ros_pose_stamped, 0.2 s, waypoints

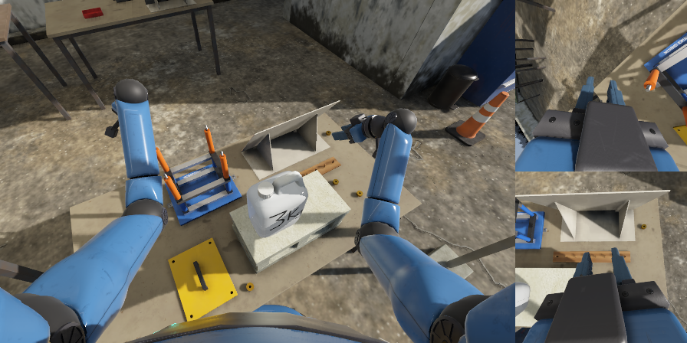R 702 -293 315, 57 37 -74, 61 -79 7, 38. L 692 430 356, 34 47 -82, -42 -70 -58, 28. Base. Head 0 54. Camera 113 2 909, 58 0 -82, 0 -100 0
right_pose: {position: {x: 0.7016, y: -0.2934, z: 0.3150}, orientation: {x: -0.878, y: -0.313, z: -0.352, w: 0.084}}
right_gripper: {position: 0.0381}
left_pose: {position: {x: 0.6917, y: 0.4300, z: 0.3556}, orientation: {x: -0.916, y: 0.261, z: -0.101, w: 0.287}}
left_gripper: {position: 0.0279}
base: {forward: 0.0000, left: 0.0000, turn_left: 0.000}
head: {pan: 0.001, tilt: 0.949}

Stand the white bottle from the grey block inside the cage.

right_pose: {position: {x: 0.6951, y: -0.2948, z: 0.3195}, orientation: {x: -0.876, y: -0.313, z: -0.357, w: 0.084}}
left_pose: {position: {x: 0.6852, y: 0.4283, z: 0.3611}, orientation: {x: -0.917, y: 0.261, z: -0.106, w: 0.281}}
base: {forward: -0.0893, left: 0.0172, turn_left: -0.189}
head: {pan: -0.006, tilt: 0.943}
